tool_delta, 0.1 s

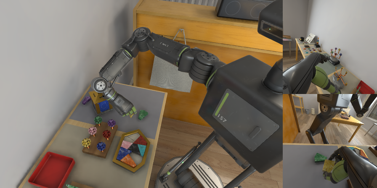R -35 693 553, 26 92 29, 75 0 -66, 24, tips 15 19 124, 16 73 125, 6 44 66, -9 40 58, -21 39 53. L 79 410 0, -77 55 32, 51 24 83, 96, tips 15 12 123, 21 -106 124, 4 -106 125, -13 -107 122, -28 -104 102. Base. Camera 755, 2 72 70, 100 -3 0

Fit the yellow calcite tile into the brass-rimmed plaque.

R503521496492500516485t501514498i502485497m500500498r500500500l500501499 L500500500500500500500 B500500500
